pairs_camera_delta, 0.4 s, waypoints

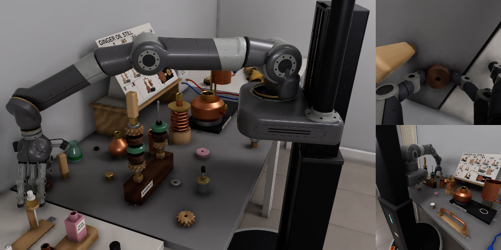R -479 189 1136, 0 90 44, 3 44 -90, 47, tips 0 -37 176, 30 105 171, 0 33 178, -30 108 170. Base. Camera 1477, 0 -90 -44

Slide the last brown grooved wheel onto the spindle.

position x=-2 y=-10 z=-6 rotation rx=-0.1 ry=+0.0 rz=+0.0 grip=-15 thumb thumb_x=+0 thumb_y=+13 thumb_z=-3 index index_x=+0 index_y=-7 index_z=+4 middle middle_x=+0 middle_y=-18 middle_z=-5 ring ring_x=+0 ring_y=-8 ring_z=+4 | base forward=+0 left=+0 turn_left=+0.0
